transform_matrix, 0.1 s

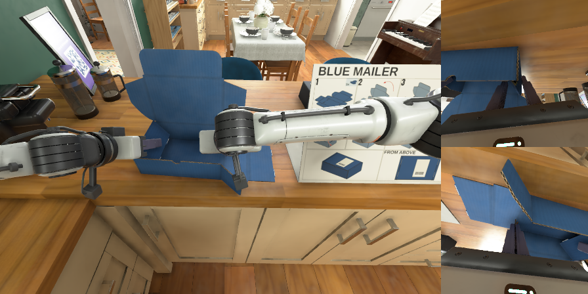R 532 -18 41, 63 2 -78, -4 100 -1, 2. L 543 209 53, 76 -19 -63, 12 98 -15, 39. Base. Head 0 45. Camera 150 0 429, 71 0 -71, 0 -100 0
right matrix: -0.779 -0.042 0.626 0.532 -0.037 0.999 0.021 -0.018 -0.626 -0.006 -0.780 0.041; gripper: 0.002
left matrix: -0.643 0.123 0.756 0.543 -0.036 0.981 -0.191 0.209 -0.765 -0.150 -0.626 0.053; gripper: 0.039
base: 0.000 0.000 0.000
head: 0.000 0.786

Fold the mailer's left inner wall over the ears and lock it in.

right matrix: -0.789 -0.060 0.611 0.531 -0.051 0.998 0.033 -0.015 -0.612 -0.005 -0.791 0.037; gripper: 0.000
left matrix: -0.632 0.003 0.775 0.547 -0.040 0.999 -0.037 0.204 -0.774 -0.054 -0.631 0.037; gripper: 0.038
